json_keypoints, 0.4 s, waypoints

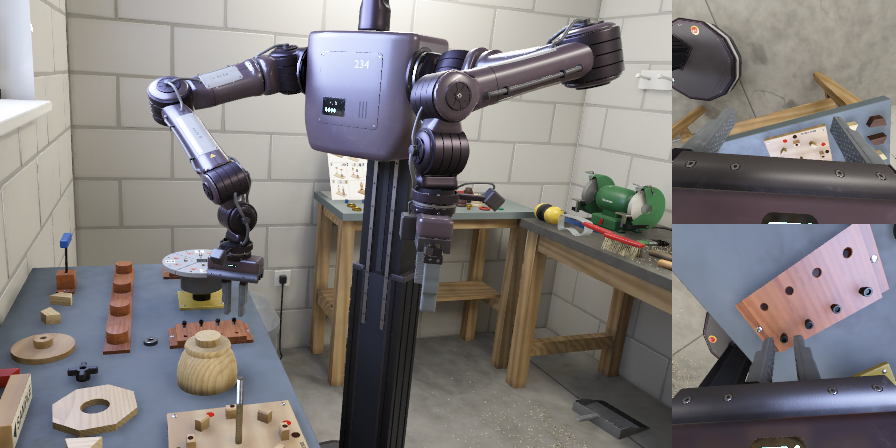R 363 -100 52, 0 0 -100, 45 -89 0, 22. L 439 381 253, 0 0 -100, 84 54 0, 110. Base. Camera 1192 745 552, -79 -56 -25, -59 80 7
{"right": {"points": [362.2, -99.5, 171.7, 353.2, -81.3, 51.6, 372.1, -118.3, 51.8]}, "left": {"points": [438.5, 380.5, 372.6, 493.6, 416.0, 252.9, 384.3, 345.7, 252.3]}, "base": [0.0, 0.0, 0.000]}

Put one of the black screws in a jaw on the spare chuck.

{"right": {"points": [362.4, -99.4, 154.5, 353.4, -81.3, 34.4, 372.3, -118.3, 34.6]}, "left": {"points": [438.7, 380.5, 372.5, 493.8, 416.0, 252.8, 384.5, 345.7, 252.2]}, "base": [0.1, 0.0, 0.000]}
